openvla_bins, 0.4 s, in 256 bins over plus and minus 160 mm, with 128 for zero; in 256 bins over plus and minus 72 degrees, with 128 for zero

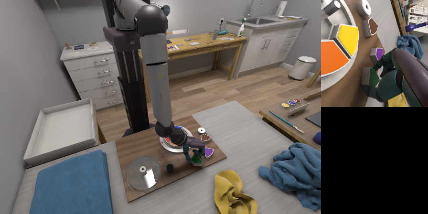R 159 234 654, 23 93 27, 89 -32 33, 22, tips 15 21 124, 15 72 125, 6 44 73, -10 40 65, -21 39 58. Base. Camera 638, -3 -77 -64

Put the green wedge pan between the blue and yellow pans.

125 86 104 128 129 129 18 128 132 127 129 124 127 128 128 126 128 128 126 129 129 126 128 128 128
